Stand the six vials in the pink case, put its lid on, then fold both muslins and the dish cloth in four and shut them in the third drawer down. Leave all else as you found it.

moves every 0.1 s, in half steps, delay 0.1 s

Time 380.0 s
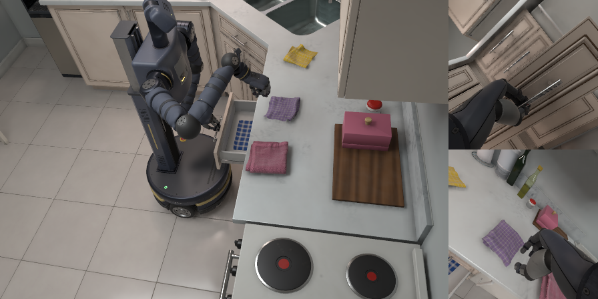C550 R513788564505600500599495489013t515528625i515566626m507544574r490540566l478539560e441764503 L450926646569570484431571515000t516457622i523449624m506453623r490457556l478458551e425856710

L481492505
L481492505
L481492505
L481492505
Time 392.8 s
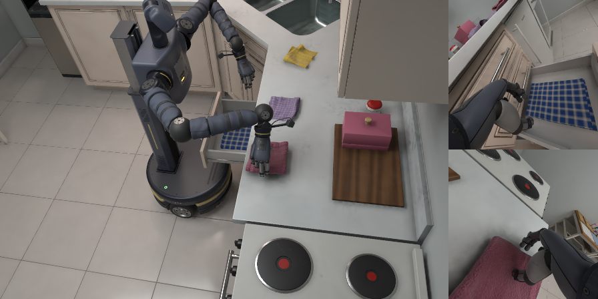C550 R511812486500600504481504402050t515515624i523579625m506579625r490540566l478539560e436764499 L495860665502600495462506592041t515481624i524425626m506425625r490460566l478461560e453786758

hold
hold
hold
R500504500
R500508500
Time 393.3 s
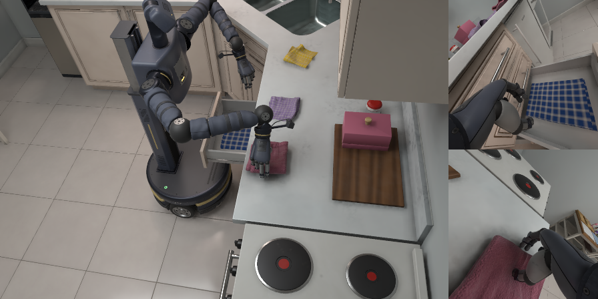C550 R511814486501600504481504402050t515515624i523579625m506579625r490540566l478539560e436765499 L495860665502600495462506592041t515481624i524425626m506425625r490460566l478461560e453786758

R500510500
R500508500
R500508500500500500500t500499500
hold
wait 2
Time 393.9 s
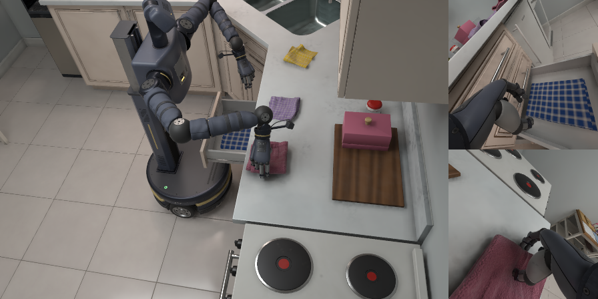C550 R511814486501600504481504402049t515515624i523579625m506579625r490540566l478539560e435765499 L495860665502600495462506592041t515481624i524425626m506425625r490460566l478461560e453786758

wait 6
R500508498504500499500t501498501
R499508496510500499500
R500508498510500499500
hold
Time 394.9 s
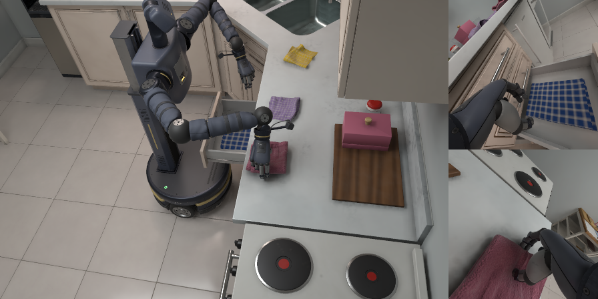C550 R511815486502600508481508402050t515515625i523579625m506579625r490540566l478539560e435766499 L495860665502600495462506592041t515481624i524425626m506425625r490460566l478461560e453786758

R500506500
hold
hold
R500506502500500500500t500504500i500495500m500495500
R501506506502500500500
